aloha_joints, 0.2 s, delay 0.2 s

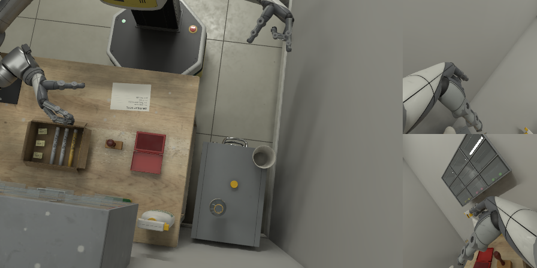R joints 42 53 -18 117 -106 29 -106, 564 -52 442, 4 99 -14, 95 0 31, 104, tips 9 -10 133, 25 112 135, 7 113 135, -11 113 131. L joints -12 52 88 142 -114 80 -90, 331 509 499, 97 -21 -15, -25 -93 -27, 73, tips 9 10 133, 17 -111 135, 6 -47 86, -12 -43 75. Torso joints 521. Camera 777 378 1495, -15 -3 -99, -13 99 -1
[-0.212, 0.903, 1.543, 2.477, -1.986, 1.402, -1.575, 0.70, 0.009, 0.010, 0.133, 0.017, -0.111, 0.135, 0.006, -0.047, 0.086, -0.012, -0.043, 0.075, 0.729, 0.921, -0.312, 2.045, -1.843, 0.503, -1.857, 1.00, 0.009, -0.010, 0.133, 0.025, 0.112, 0.135, 0.007, 0.113, 0.135, -0.011, 0.113, 0.131, 0.521]

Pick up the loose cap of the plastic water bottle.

[-0.201, 0.901, 1.530, 2.474, -1.977, 1.394, -1.564, 0.70, 0.009, 0.010, 0.133, 0.017, -0.113, 0.135, 0.006, -0.047, 0.081, -0.011, -0.044, 0.071, 0.729, 0.921, -0.312, 2.045, -1.843, 0.502, -1.858, 1.00, 0.009, -0.010, 0.133, 0.025, 0.112, 0.135, 0.007, 0.113, 0.135, -0.011, 0.113, 0.131, 0.521]
